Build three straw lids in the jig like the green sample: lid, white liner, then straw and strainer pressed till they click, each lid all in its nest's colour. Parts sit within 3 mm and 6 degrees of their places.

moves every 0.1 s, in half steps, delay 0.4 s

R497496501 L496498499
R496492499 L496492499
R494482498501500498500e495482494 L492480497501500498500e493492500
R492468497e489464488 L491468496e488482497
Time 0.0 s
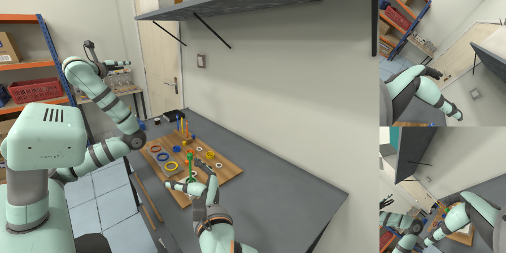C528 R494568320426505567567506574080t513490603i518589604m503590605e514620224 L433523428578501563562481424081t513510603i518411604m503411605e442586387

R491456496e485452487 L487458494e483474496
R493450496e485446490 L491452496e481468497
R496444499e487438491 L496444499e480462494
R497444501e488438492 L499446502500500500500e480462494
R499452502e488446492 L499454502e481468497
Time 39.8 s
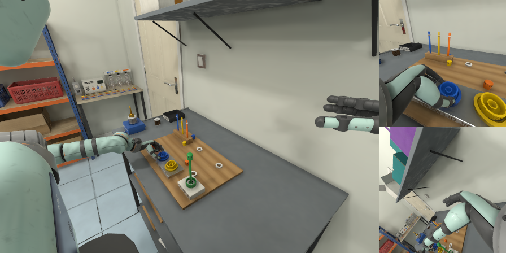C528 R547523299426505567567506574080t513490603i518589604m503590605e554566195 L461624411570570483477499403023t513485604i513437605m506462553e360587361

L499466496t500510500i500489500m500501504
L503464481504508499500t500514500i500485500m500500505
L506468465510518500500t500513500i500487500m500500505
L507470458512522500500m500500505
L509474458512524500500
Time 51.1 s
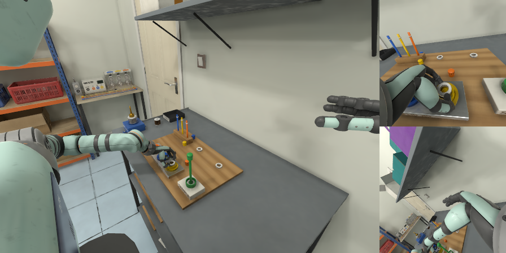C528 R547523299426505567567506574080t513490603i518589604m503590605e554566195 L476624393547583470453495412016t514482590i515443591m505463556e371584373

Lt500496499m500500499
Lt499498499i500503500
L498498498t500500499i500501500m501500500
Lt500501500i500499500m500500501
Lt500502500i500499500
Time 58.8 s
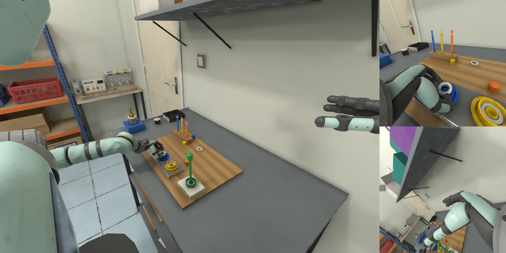C528 R547523299426505567567506574080t513490603i518589604m503590605e554566195 L463624411564576493490500400016t514482590i514443591m505463556e364592361

L498496498t500502500i500498500
L498494498t500503500i500497500
L498490500t499503500i499497500
L498478500t497507501i499492500m500500502
L506468501t499511506i499487504m500500504
L539474516500496502500t499508504m500500505
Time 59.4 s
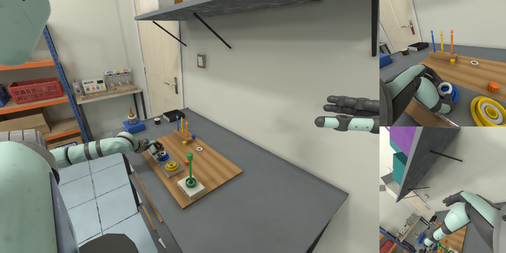C528 R547523299426505567567506574080t513490603i518589604m503590605e554566195 L463624411564576493490499400019t514483591i514441592m505463556e364592361

L574486532500492502500
L594500541500492502500m500500502
L596512541500492502500m500500501
L592518540500490502500m500500501e607526525
L587520536502490502500e606518519
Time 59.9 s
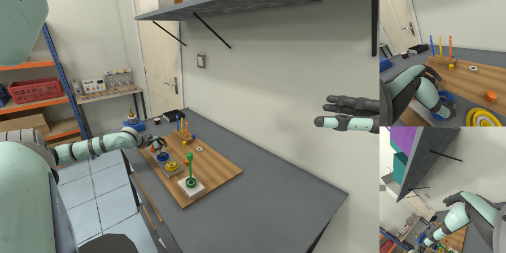C528 R546522299426505567567506574080t513490603i518589604m503590605e554566195 L469619414564577495492499400036t513494595i513428595m505463560e368591365

L576518532502492502500
L561512526500494502500
L541506518500496502500
L526502510502496502500
L511498504
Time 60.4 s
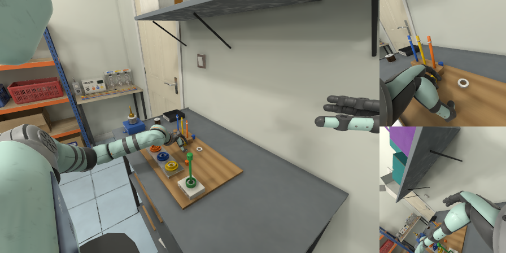C528 R547523299426505567567506574080t513490603i518589604m503590605e554566195 L494624425562578500500499400037t512494595i513427596m505463562e396599373

L502498500
hold
hold
L514516502500500498500t501498498i500503497
L531534503t501492496i500508496
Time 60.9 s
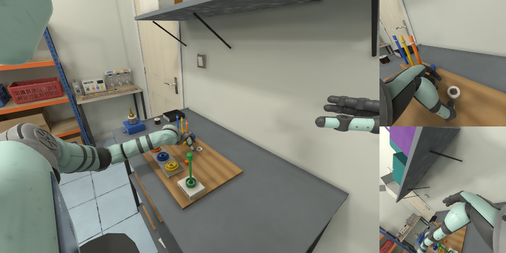C528 R547523299426505567567506574080t513490603i518589604m503590605e554566195 L503626429561579502504500400037t512494595i513427596m505463562e409600374

L529532501t501489496i501511497
L518520499t501489497i501510498
L508508499t501495499i501506500
L500502498t500498500i500505500
Lt499503500i500501500
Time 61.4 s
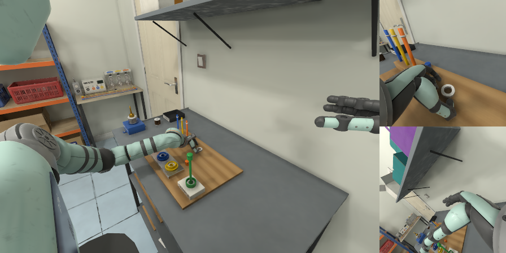C528 R547523299426505567567506574080t513490603i518589604m503590605e554566195 L508631429562579502504500400029t513490592i513432592m505463562e413601373

Lt499501499i500502499m500500499
Lt500497499i501505498m500500497
hold
Lm500500497
Lt499496500i500504500m500500497
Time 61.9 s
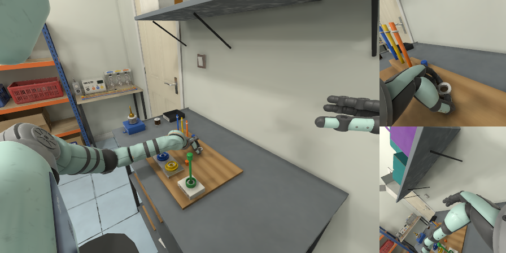C528 R546523299426505567567506574080t513490603i518589604m503590605e554566195 L509633429562579502504500400019t514484591i514440591m505463562e416601373

hold
Lt499496499i500505499m500500497
L498498500i501505499
L498486500m500500498
L492472501m500500498
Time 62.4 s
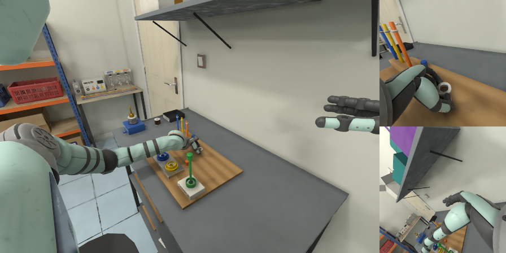C528 R547523299426505567567506574080t513490603i518589604m503590605e554566195 L509633429562579502504500400016t515482590i514443591m505463558e416601373

L461458498500494498500t500499499i501504498m500499498
L426452494500486498500i500504499m500499500e439500500
L408458493500482498500m500500502e428500496
L402468494500482500500
L400476496500484500500i501505498
L400482496498482498500i501506498
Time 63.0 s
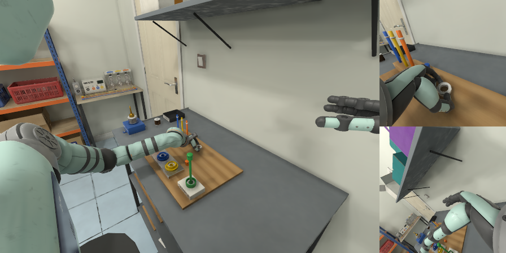C528 R547523300426505567567506574080t513490603i518589604m503590605e554566195 L506628429562578503506499400016t514481591i514442592m505463554e412601373

L400486494498482498500t500498499m500500499
L400488494500482500500t500497499i501506498m500500498e425494474
L398490495500482500500e426490472
L400494494500482500500m500500498e430490467
L414496496500486500500
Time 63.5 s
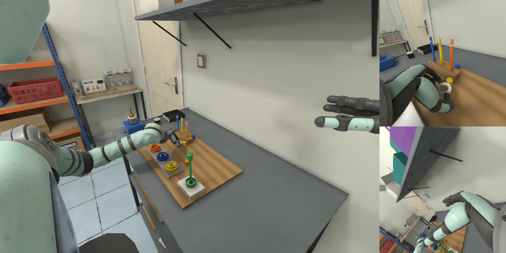C528 R547523299426505567567506574080t513490603i518589604m503590605e554566195 L480620428562578513522499402016t514481590i514442592m505463556e392602369

L432496495500488500500
L453498498500490500500
L469498499500494500500i501505498
L484498499t499500499i500504498m500500501
Lm500500502
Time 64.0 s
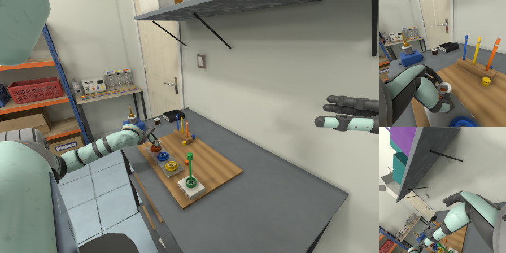C528 R546523299426505567567506574080t513490603i518589604m503590605e554566195 L454618427560577522537498407016t514481591i514443592m505463553e372599361

Lm500500503
hold
L502500498
L512510500504500501500
L523520504508500501500
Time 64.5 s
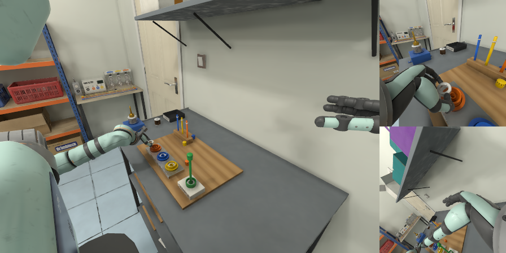C528 R547523299426505567567506574080t513490603i518589604m503590605e554566195 L447618427559577525541498409016t514482590i514443591m505463554e367599357

L521522505
L515518504
L506512501
L500504500
L498500498
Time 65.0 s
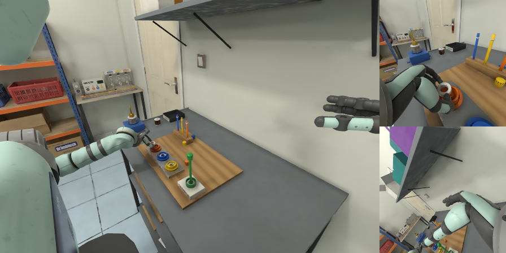C528 R546523299426505567567506574080t513490603i518589604m503590605e554566195 L449621428558577527541501409017t514482590i514443591m505463556e370601357

hold
hold
Li500502499m500500501
Lt500499500i500501500
L500496498t500501500i500499500m500500499
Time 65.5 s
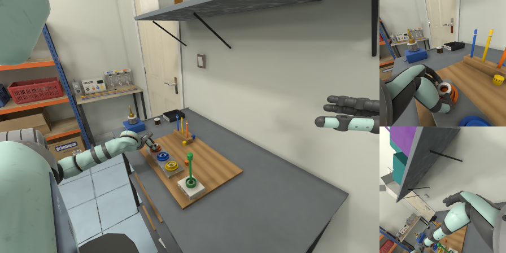C528 R546523299426505567567506574080t513490603i518589604m503590605e554566195 L451624429558577528541502409017t514482590i514443591m505463556e372603357

Lt500502500i500499500m500500499
L500494500t500503500i500498500
L498490500t500503500i500498500
L498478498t498505500i499494500m500500501e497492509
L504464499500498500500t499503500m500501504e506492513
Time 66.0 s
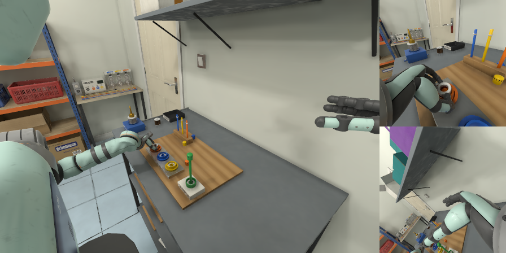C528 R547523299426505567567506574080t513490603i518589604m503590605e554566195 L451624428558577527541501409017t515482590i514442591m505463556e372603357

L532454511501488496500t499501500i499496500m500500505e546510523
L561448524505478491500i500498500m500500505e588526532
L576446532506474489500m500500503e611528534
L580448531506472489500e621518531
L580448531506472489500e622506527
